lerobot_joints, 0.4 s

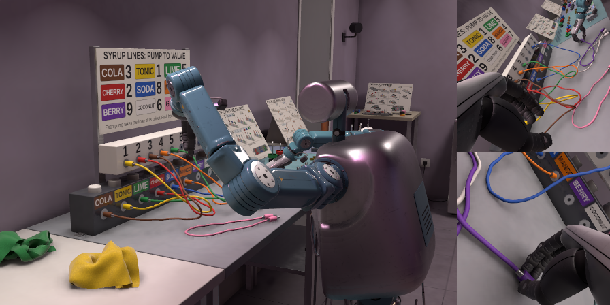R joints 82 90 -63 129 73 -57 19, 489 -352 16, 7 -10 -99, 92 40 3, 9, tips 15 34 124, 24 58 126, 7 58 125. L joints 147 81 -81 95 129 -94 -21, 423 369 288, 9 -17 -98, -58 79 -19, 25, tips 15 -27 124, 24 -67 126, 6 -67 125. Torso joints 152. Base. Camera -274 1506 520, 45 -87 -18, -89 -46 0
{"right_j1.pos": 81.6, "right_j2.pos": 89.6, "right_j3.pos": -63.0, "right_j4.pos": 128.7, "right_j5.pos": 73.3, "right_j6.pos": -56.8, "right_j7.pos": 18.7, "right_grip.pos": 10, "right_thumb_x.pos": 15.1, "right_thumb_y.pos": 33.6, "right_thumb_z.pos": 123.9, "right_index_x.pos": 24.0, "right_index_y.pos": 57.9, "right_index_z.pos": 125.5, "right_middle_x.pos": 7.1, "right_middle_y.pos": 58.2, "right_middle_z.pos": 125.1, "left_j1.pos": 146.5, "left_j2.pos": 80.8, "left_j3.pos": -81.4, "left_j4.pos": 94.9, "left_j5.pos": 129.5, "left_j6.pos": -94.3, "left_j7.pos": -20.8, "left_grip.pos": 26, "left_thumb_x.pos": 15.1, "left_thumb_y.pos": -26.6, "left_thumb_z.pos": 124.5, "left_index_x.pos": 23.5, "left_index_y.pos": -66.8, "left_index_z.pos": 125.6, "left_middle_x.pos": 6.2, "left_middle_y.pos": -66.7, "left_middle_z.pos": 125.3, "t1.pos": 152.1, "forward.pos": 0.0, "left.pos": 0.0, "turn_left.pos": 0.0}

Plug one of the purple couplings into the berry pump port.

{"right_j1.pos": 83.2, "right_j2.pos": 88.2, "right_j3.pos": -61.1, "right_j4.pos": 126.4, "right_j5.pos": 77.8, "right_j6.pos": -57.9, "right_j7.pos": 13.4, "right_grip.pos": 0, "right_thumb_x.pos": 18.1, "right_thumb_y.pos": 60.6, "right_thumb_z.pos": 112.9, "right_index_x.pos": 21.1, "right_index_y.pos": 43.8, "right_index_z.pos": 119.8, "right_middle_x.pos": 5.5, "right_middle_y.pos": 45.4, "right_middle_z.pos": 118.3, "left_j1.pos": 146.5, "left_j2.pos": 80.8, "left_j3.pos": -81.4, "left_j4.pos": 94.9, "left_j5.pos": 129.5, "left_j6.pos": -94.3, "left_j7.pos": -20.8, "left_grip.pos": 26, "left_thumb_x.pos": 15.2, "left_thumb_y.pos": -26.1, "left_thumb_z.pos": 124.7, "left_index_x.pos": 23.5, "left_index_y.pos": -66.7, "left_index_z.pos": 125.7, "left_middle_x.pos": 6.2, "left_middle_y.pos": -66.2, "left_middle_z.pos": 125.5, "t1.pos": 152.1, "forward.pos": 0.0, "left.pos": 0.0, "turn_left.pos": 0.0}
